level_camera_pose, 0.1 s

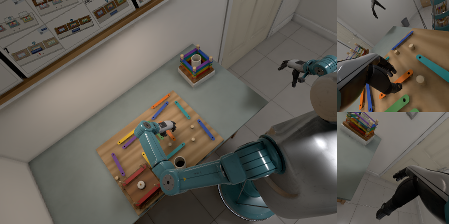R 514 901 611, 0 100 0, -31 0 95, 96, tips 15 -12 123, 21 106 124, 4 106 125. L -118 1020 374, 3 100 2, -80 3 -60, 32, tips 15 -23 124, 21 -70 125, 4 -70 126. Base. Camera 1070, -11 89 44, 99 12 0
R628725403500600500469500595096t500500500i500500500m500500500 L470755344503600502420503440032t500500500i500500500m500500500 B500500500

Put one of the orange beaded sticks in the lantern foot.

R628725403500600500468500595096 L471756344503600502420503441032t499499500m500501500
